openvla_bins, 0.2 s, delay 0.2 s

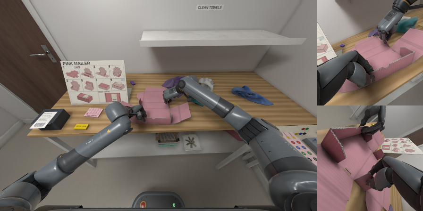R 66 -25 743, -2 43 90, -100 2 -3, 0, tips 16 41 123, 24 53 125, 6 45 64, -14 43 57. L -87 77 633, 34 66 67, -5 72 -69, 0, tips 17 -37 123, 24 -52 124, 6 -52 123, -13 -51 122. Base. Head 0 46. Camera 564, 0 -70 -72

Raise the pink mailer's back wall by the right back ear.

128 128 128 128 128 128 0 128 128 128 128 128 128 128 128 128 128 128 128 129 129 127 128 128 128 14 128 130 128 128 125 128 128 127 128 128 127 128 128 128 128 128 128
